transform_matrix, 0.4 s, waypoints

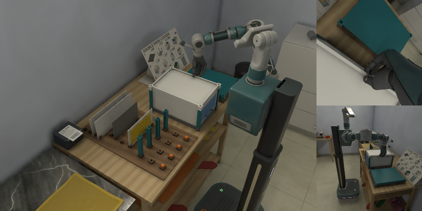R 500 -221 981, -14 52 -84, 7 -84 -53, 8, tips 15 40 125, 22 62 126, 5 64 127, -13 60 122, -27 59 109. Base. Camera -305 1093 2010, 49 -59 -64, -77 -64 0
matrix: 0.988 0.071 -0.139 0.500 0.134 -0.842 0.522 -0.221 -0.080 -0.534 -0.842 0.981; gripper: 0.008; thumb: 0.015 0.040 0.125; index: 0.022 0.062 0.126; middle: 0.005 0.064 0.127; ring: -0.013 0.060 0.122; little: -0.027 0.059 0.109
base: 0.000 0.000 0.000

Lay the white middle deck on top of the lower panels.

matrix: 0.988 0.072 -0.138 0.500 0.137 -0.825 0.549 -0.222 -0.074 -0.561 -0.824 0.973; gripper: 0.000; thumb: 0.018 0.067 0.112; index: 0.021 0.051 0.123; middle: 0.005 0.052 0.122
